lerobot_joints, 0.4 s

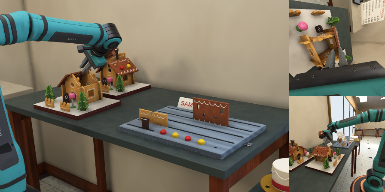R joints -12 -12 113 50 84 -10, 479 264 167, -19 74 -64, -16 63 76, 13. Camera -232 -1210 474, 55 79 -27, 81 -58 -4
{"j1.pos": -12.1, "j2.pos": -12.0, "j3.pos": 113.2, "j4.pos": 50.2, "j5.pos": 84.2, "j6.pos": -10.0, "grip.pos": 11}

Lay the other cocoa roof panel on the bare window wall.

{"j1.pos": -2.2, "j2.pos": -10.6, "j3.pos": 107.7, "j4.pos": 42.0, "j5.pos": 92.6, "j6.pos": -1.7, "grip.pos": 23}
